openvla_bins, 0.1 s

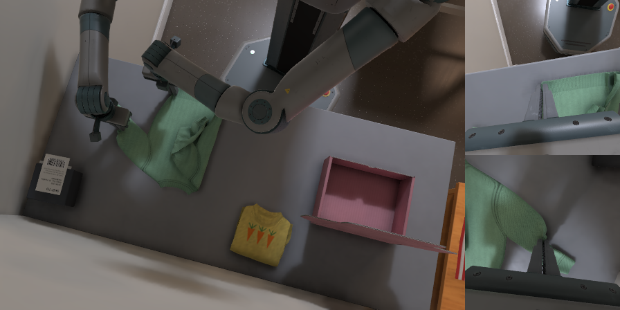R -362 -94 1266, 0 18 98, -97 -26 5, 3. L -195 -212 1291, 0 18 98, 96 26 -5, 4. Base. Camera 1245, 0 -18 -98

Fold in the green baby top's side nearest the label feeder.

130 127 121 128 128 128 0 128 128 128 128 127 128 13 128 128 128
